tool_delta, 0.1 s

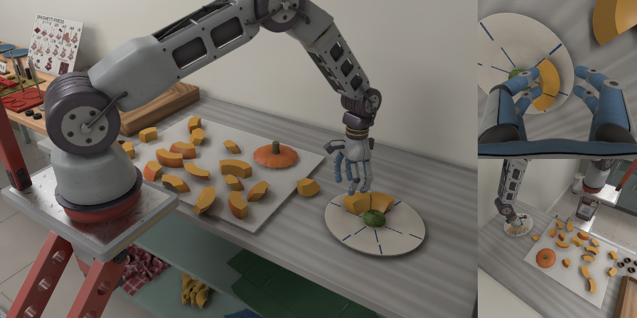R 307 674 924, 1 100 -8, -26 8 96, 54, tips 18 -35 147, 18 35 147, -18 35 147, -18 -35 146. Base. Camera 751, -1 54 84, 100 2 0

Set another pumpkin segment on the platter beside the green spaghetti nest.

R510509496497504519503t500498500i500501500m500501500r500499500
